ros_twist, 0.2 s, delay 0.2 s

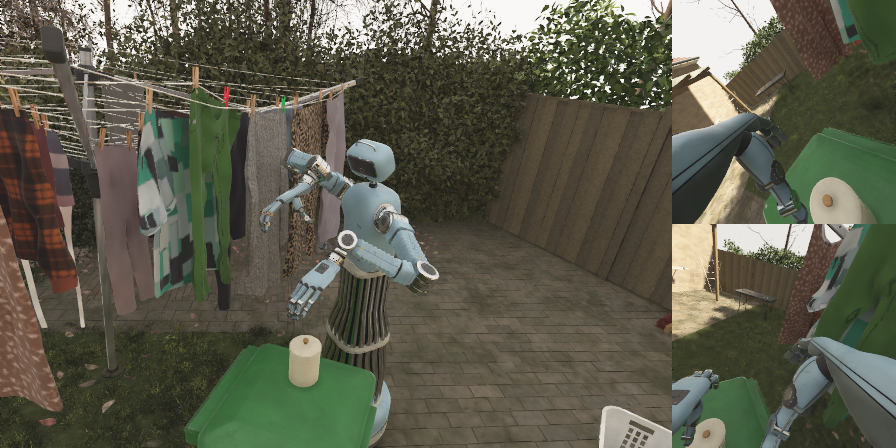R 495 199 1397, -8 40 -91, 100 3 -8, 108, tips 16 9 119, 25 170 118, 7 170 118, -12 171 113, -29 167 91. L 503 380 1194, 0 0 -100, -93 -37 0, 108, tips 16 -23 126, 25 -155 127, 7 -155 127, -11 -156 122, -28 -156 103. Camera 981 1308 1942, -47 -78 -40, -87 48 8

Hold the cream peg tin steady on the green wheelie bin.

right_twist: {linear: {x: 0.002, y: 0.002, z: -0.088}, angular: {x: 0.00, y: 0.00, z: 0.00}}
right_gripper: {position: 0.108}
right_thumb: {thumb_x: 0.000, thumb_y: 0.000, thumb_z: 0.000}
right_index: {index_x: 0.000, index_y: 0.000, index_z: 0.000}
right_middle: {middle_x: 0.000, middle_y: 0.000, middle_z: 0.000}
right_ring: {ring_x: 0.000, ring_y: 0.000, ring_z: 0.000}
right_little: {little_x: 0.000, little_y: 0.000, little_z: 0.000}
left_twist: {linear: {x: 0.000, y: 0.000, z: -0.084}, angular: {x: 0.00, y: 0.00, z: 0.00}}
left_gripper: {position: 0.108}
left_thumb: {thumb_x: 0.000, thumb_y: 0.000, thumb_z: 0.000}
left_index: {index_x: 0.000, index_y: 0.000, index_z: 0.000}
left_middle: {middle_x: 0.000, middle_y: 0.000, middle_z: 0.000}
left_ring: {ring_x: 0.000, ring_y: 0.000, ring_z: 0.000}
left_little: {little_x: 0.000, little_y: 0.000, little_z: 0.000}
